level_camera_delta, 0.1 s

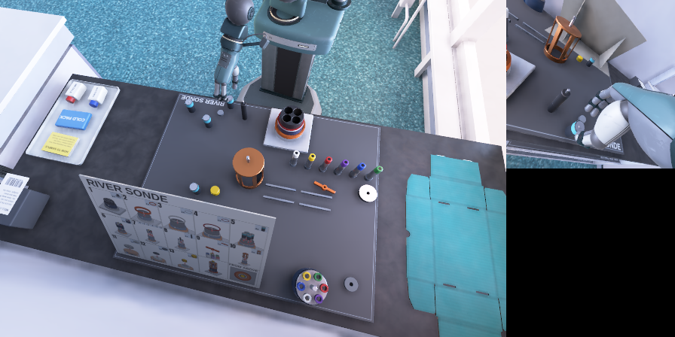R -94 641 522, 0 100 0, -54 0 -84, 41, tips 15 18 124, 23 74 125, 6 74 125. Base. Camera 732, -2 93 36, 100 2 0

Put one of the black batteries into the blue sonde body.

R495505503500501501499t500500501i500502501m500501501 B500500500
